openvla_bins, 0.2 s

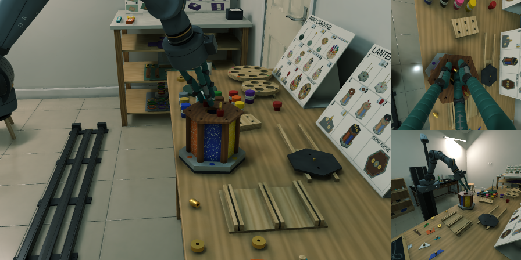R 33 -87 1041, 32 65 69, 59 -71 39, 20. Base. Camera 1360, 0 -90 -43

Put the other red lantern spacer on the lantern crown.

129 128 128 128 128 128 61 128 128 128
